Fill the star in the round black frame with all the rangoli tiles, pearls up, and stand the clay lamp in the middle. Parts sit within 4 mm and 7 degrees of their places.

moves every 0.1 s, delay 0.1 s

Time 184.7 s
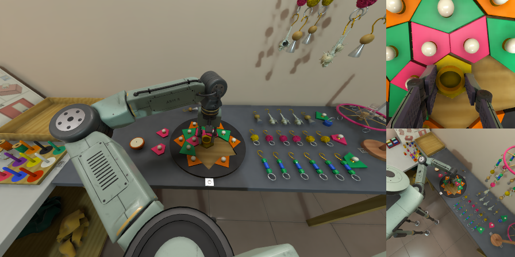C544 R515606345500600500599500489040e433555309 E487545

R502500500500500500511
hold
hold
hold
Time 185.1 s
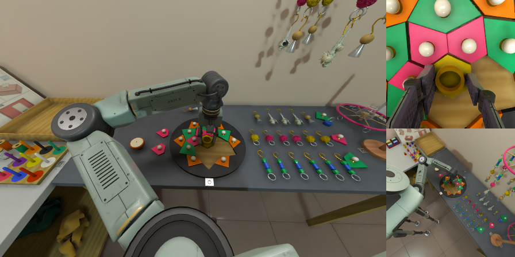C544 R516606345500600500599500489050e433555309 E487545

R500499500
R500493500
R500485500e501489497
R500471496
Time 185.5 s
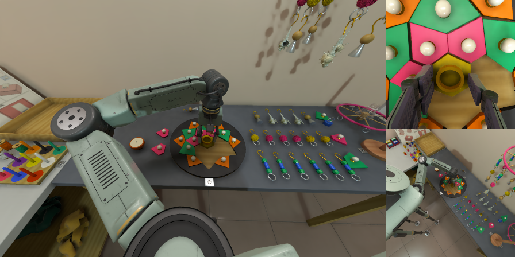C544 R516604345500600500599500489051e433555309 E487545

R500460490
R499463476
R499474466
R499487469e494490488
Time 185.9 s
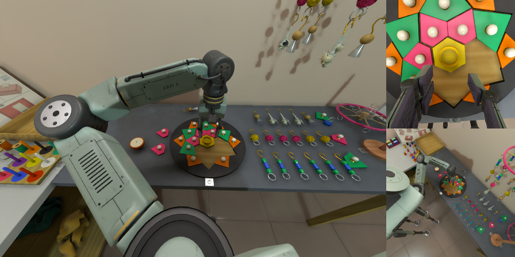C544 R515589338500600500599500489051e433547306 E487545

R500495478
R500500489
R500501496
hold
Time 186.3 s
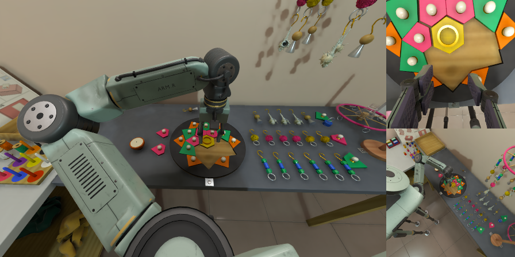C544 R515587330500600500599500489051e431545302 E487545

hold
B499499500
B498496500
B497491500
B496485500
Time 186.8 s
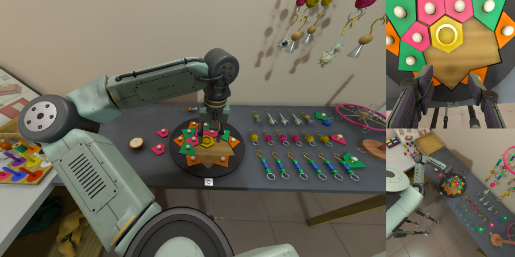C544 R515587330500600500599500489051e431545303 E487545

B495480500
B493476500
B492472501
B491469501
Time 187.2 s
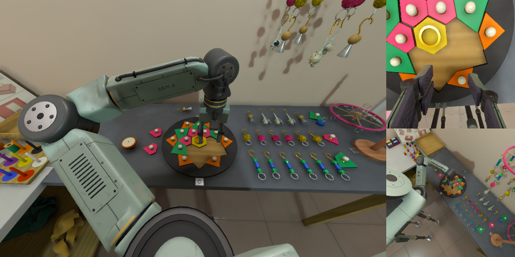C544 R515587330500600500599500489051e430545303 E487545

B490466500
B489462500
B489460500
B488459500
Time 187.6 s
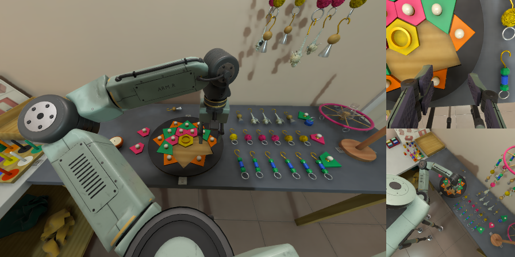C544 R515587330500600500599500489051e429545303 E487545

B488458501
B488457501
B488457500
B488457500
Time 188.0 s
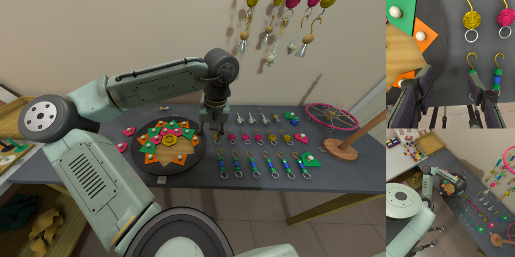C544 R515587330500600500599500489051e429545303 E487545

B488458501
B488459501
B489462500
B490465500
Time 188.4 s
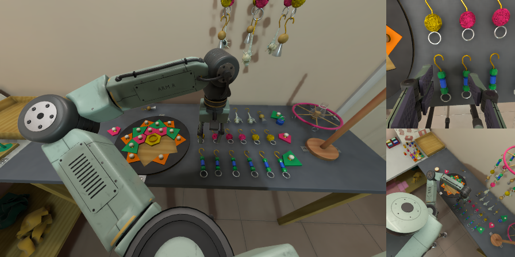C544 R515587330500600500599500489051e429545303 E487545

B490468500
B492472500
B493475500
B494479501
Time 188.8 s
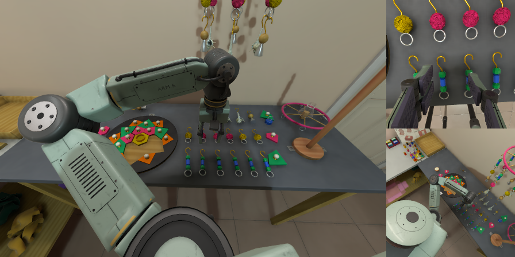C544 R515587330500600500599500489051e430545303 E487545

B496485501
B497490500
B498495500
hold
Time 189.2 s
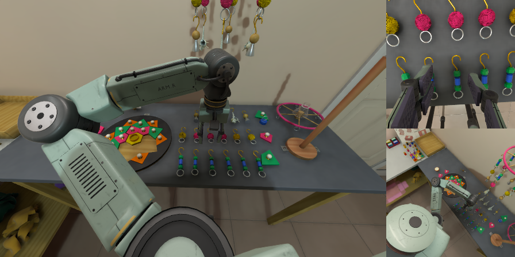C544 R515587330500600500599500489051e431545303 E487545

hold
hold
hold
hold
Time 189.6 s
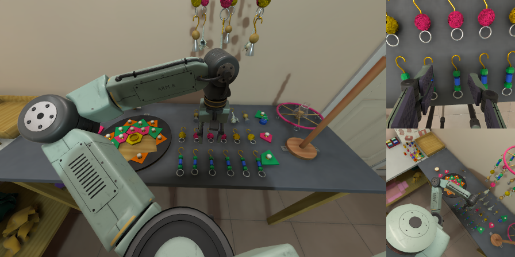C544 R515587330500600500599500489051e431545303 E487545

R506500499500503500500
R515500498500506500474
R528501497500509500500
R540501496500512500500
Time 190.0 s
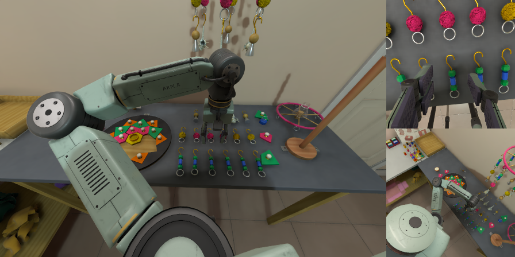C544 R520587329500600500599500483050e433545305 E487545

R550502495500514500500
R554504495500514500500e546491530
R556506494500514500500e549492528
R556507494500513499500e550496525
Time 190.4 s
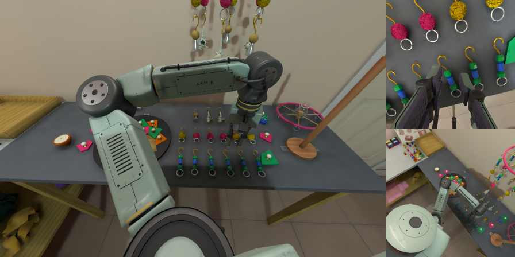C544 R541589327499600500593501464025e450542317 E487545

R555510494500513499500e550500523
R553513495501514499500e550503520
R548516495501514499500e546506516
R541519495500513499500
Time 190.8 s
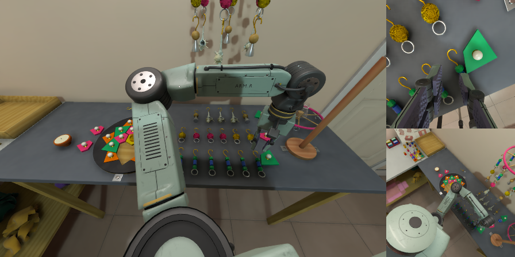C544 R564594325499600500584501445025e473541328 E487545

R529516497500511499500
R517512499500509499500
R507506500
hold
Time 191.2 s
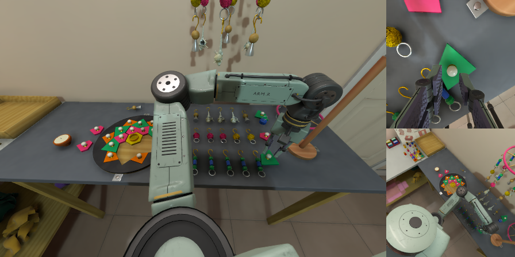C544 R575600323499600500575500434025e486545332 E487545

R500500500
hold
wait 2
R501509500
R502517500
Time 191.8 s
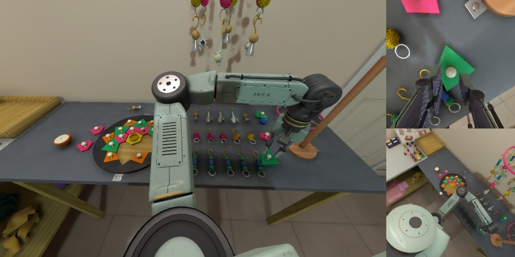C544 R576600323500600500575500434025e486545332 E487545

R502517500
R500512499500501500500
R499507499
Re499497499
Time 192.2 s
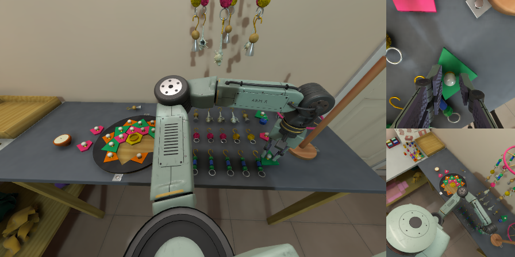C544 R576606323500600500575500433025e486549333 E487545

hold
R501499500500500500475
hold
hold
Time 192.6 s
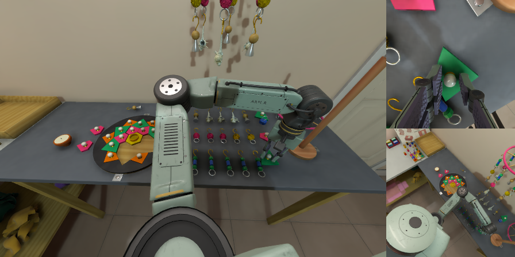C544 R576607323500600500574500433025e486548333 E487545

hold
hold
hold
R500499500
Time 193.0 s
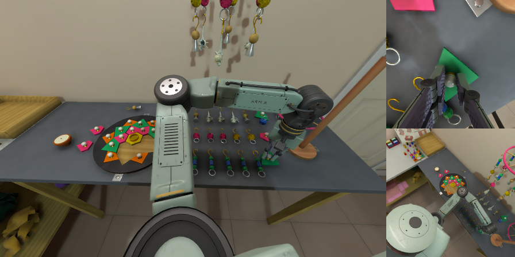C544 R576607323500600500574500433016e486548333 E487545

R500493500
R500486500
R500478500
R499474500
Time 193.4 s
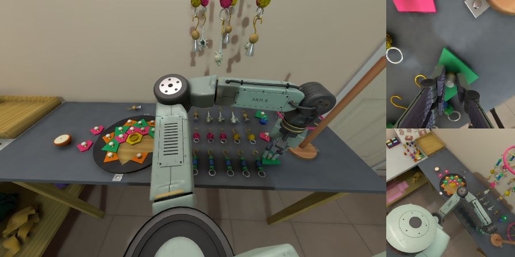C544 R576604323500600500574500433016e486547333 E487545

R498478500500499500500
R494485501
R479491503500499500500e479494494
R464495504500499500500
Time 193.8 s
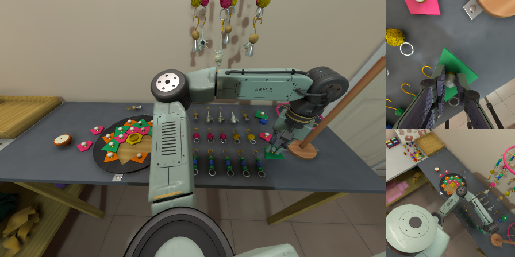C544 R575595323500600500575500434016e485544331 E487545

R452497505500498500500
R448499506
R445500506500498501500e448507483
R444501506e447508479
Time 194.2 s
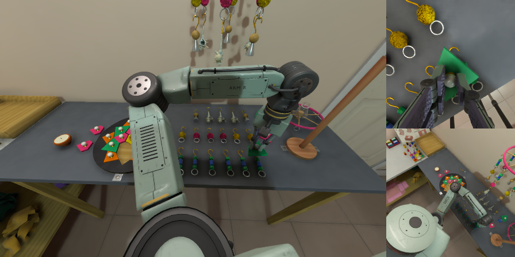C544 R557593325501600501576500435016e467545327 E487545

R444500506499498501500e449510476
R446500506499498501500e454513475
R444500506e454515471
R445501505500499501500e457512467
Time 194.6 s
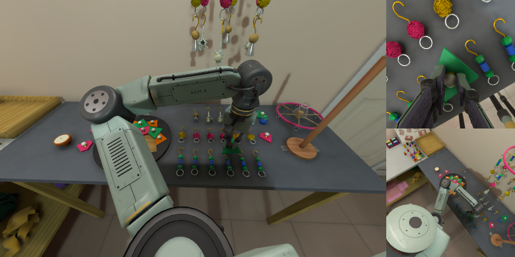C544 R533593328501600500578500438016e444549317 E487545

R446500506500498501500e458500458
R446500506500498501500e462499456
R445500506e466498453
R445500506500498500500e471498452
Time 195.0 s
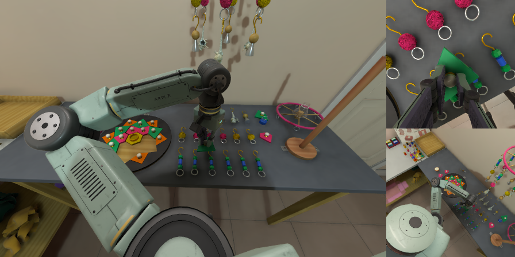C544 R509593331500600500580500439016e426552300 E487545

R445500506e475500453
R445500506500498501500e480496453
R445500506e484498458
R446500506500498501500e487503464
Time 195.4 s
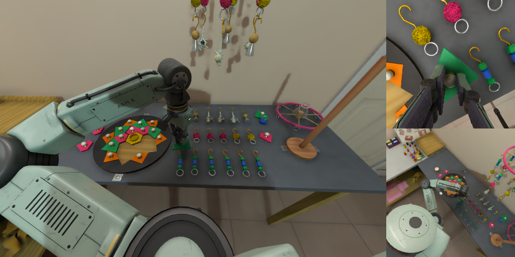C544 R489593333501600500581500441016e415552279 E487545

R445501506e491496462
R447502506500498501500e494496467
R454509505e494505476
R465518504500498500500e494513484
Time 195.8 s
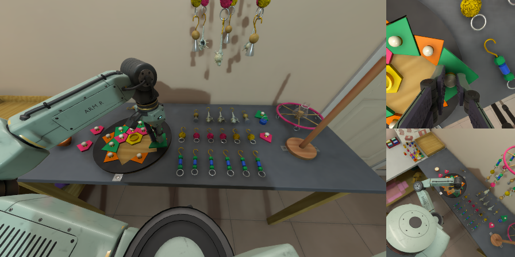C544 R462594336500600500582500443016e411551264 E487545

R481519503
R494516501
R501508500
R501503500
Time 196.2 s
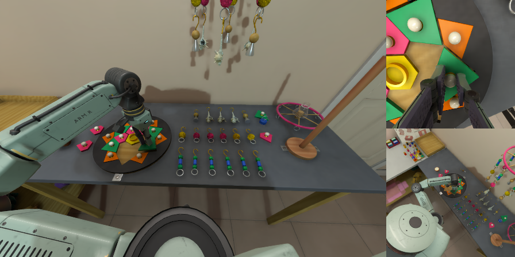C544 R453600337501600500583499445016e409556259 E487545

hold
hold
R499503501500499500500
R497507501500498500500
R498509501
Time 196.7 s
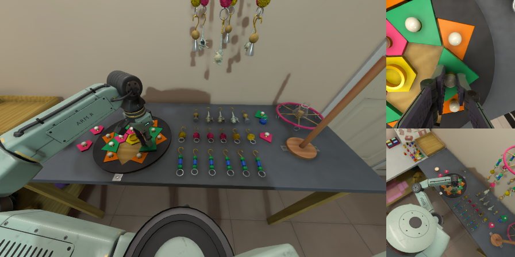C544 R452602337500600500584500446016e408557259 E487545

R500508500
R500505500
R500503500500500500510
R500502500500500500509
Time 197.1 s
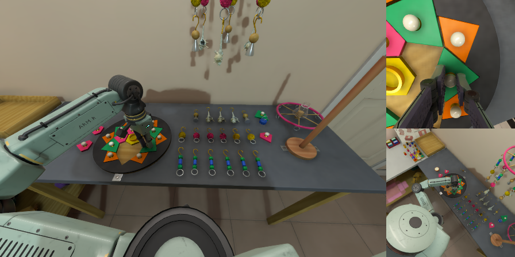C544 R452605337500600500584500446016e408559259 E487545

hold
hold
R500499500
R500494500
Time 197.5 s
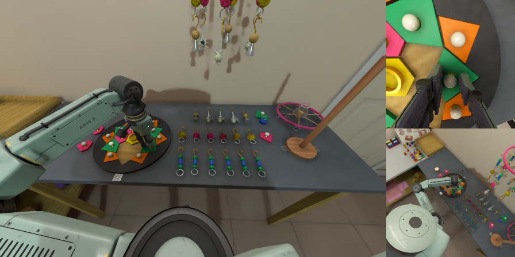C544 R452605337500600500584500446025e408559259 E487545

R502486500500501500500
R510477500500508501500e504486506
R520471500500515502500
R535478499500518502500
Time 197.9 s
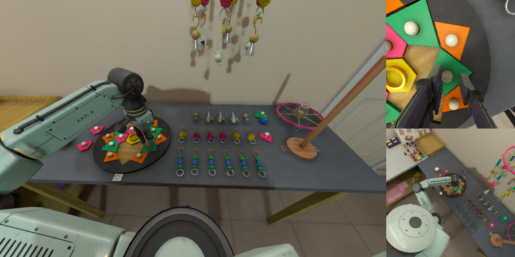C544 R455598337499600500580501440025e409556260 E487545

R547490499500518502500e509489529
R554497500500519502500e513488536
R556499500500519502500e516489540
R555501500500519502500e519490542
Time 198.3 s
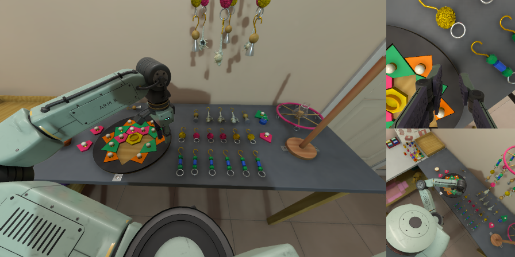C544 R475594337496600501560503420025e413550272 E487545

R554501501500518502500e522490542
R555500502500519502500e526490544
R555500502500519501500e530491544
R554500503500518501500e534492543
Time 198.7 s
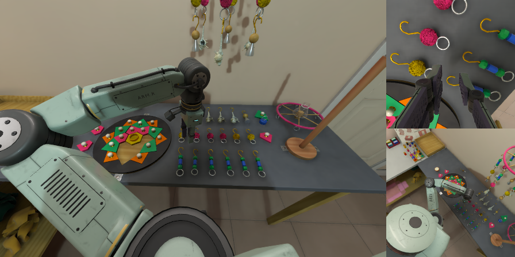C544 R499594337492600503536505407025e423546291 E487545

R554500503500518502500e537492541
R555500504500519502500e542493540
R554500505500519501500e543495537
R553500506500518501500e545497534
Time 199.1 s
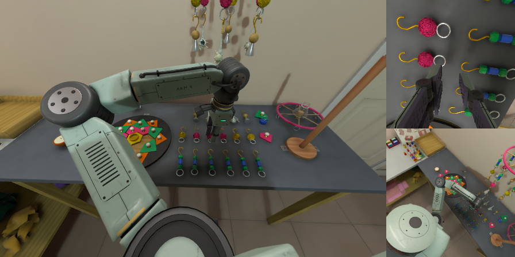C544 R522594339490599504509505401025e439541309 E487545

R554500507500519501500e549497531
R555500509500519502500e551499528
R554500510501519502500e551500524
R553500511501519501500e551502520
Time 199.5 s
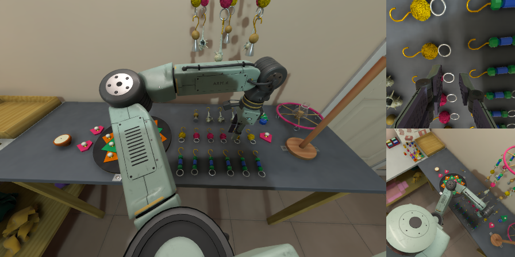C544 R545594342489599507481504402025e460540322 E487545

R553500513500519501500e551504517
R551500516500518501500e551506514
R552500518501518501500e552507511
R550500521501518501500e551506507
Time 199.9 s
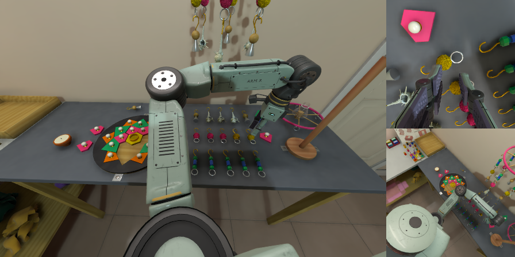C544 R568594347488599509455503411025e483542330 E487545

R549500525501519502500e551507503
R545500530501519502500e548508500
R541501535501519501500e545510498
R533500542501518501500e541510496
